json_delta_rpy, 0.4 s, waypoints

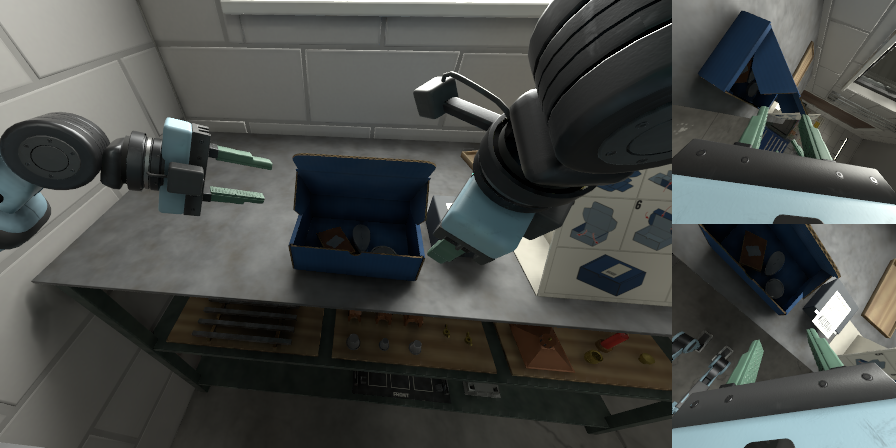R 431 -108 210, 43 0 -91, 77 -52 36, 62. L 515 155 200, 41 -81 -42, 35 -29 89, 44. Base. Head 6 44. Camera 205 8 427, 71 7 -70, 10 -100 0

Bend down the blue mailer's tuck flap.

{"right": {"position": {"x": -22.9, "y": 1.6, "z": 13.3}, "rotation": {"roll": -6.4, "pitch": 10.8, "yaw": 22.9}}, "left": {"position": {"x": 13.5, "y": -1.1, "z": 24.4}, "rotation": {"roll": -25.3, "pitch": 23.4, "yaw": -12.4}}}
